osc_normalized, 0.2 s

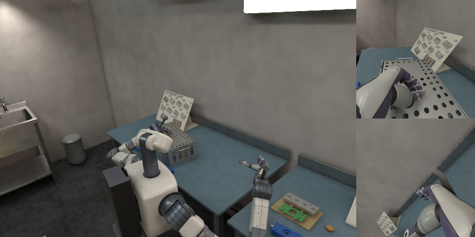R 533 -133 264, 3 100 6, 99 -3 -13, 96, tips 15 -12 123, 21 106 124, 4 106 125, -13 107 122, -28 104 102. L 422 603 155, 70 8 -71, 2 -100 -10, 1, tips 15 -39 125, 24 -56 126, 5 -55 126, -10 -43 56, -22 -42 51. Base. Camera -250 -949 1013, 40 82 -41, 88 -47 -9

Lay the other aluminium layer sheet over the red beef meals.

[0.000, 0.000, 0.000, 0.000, 0.000, 0.000, -1.00, 0.000, 0.000, 0.000, 0.000, 0.000, 0.000, 0.000, 0.000, 0.000, 0.000, 0.000, 0.000, 0.000, 0.000, 0.000, 0.000, 0.000, 0.000, 0.000, 0.000, 0.000, 0.73, 0.000, 0.045, -0.003, 0.001, -0.043, -0.004, 0.000, -0.044, -0.002, 0.001, 0.008, 0.007, 0.000, 0.000, 0.000, 0.000, 0.000, 0.000]
